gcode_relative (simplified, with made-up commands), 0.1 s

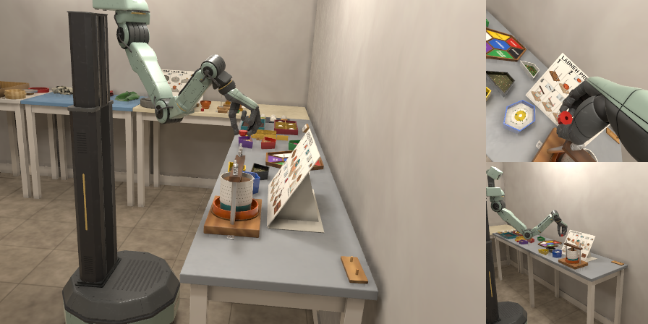R 602 -359 276, 0 0 -100, 98 17 0, 25, tips 19 31 148, 31 74 150, 8 76 150, -14 52 67. Base. Camera 677 -1938 632, -4 96 -29, 100 6 5

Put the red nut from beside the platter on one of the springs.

G91 G1 X-1.0 Y-21.3 Z4.4 A0.0 B0.0 C0.0 S10.2
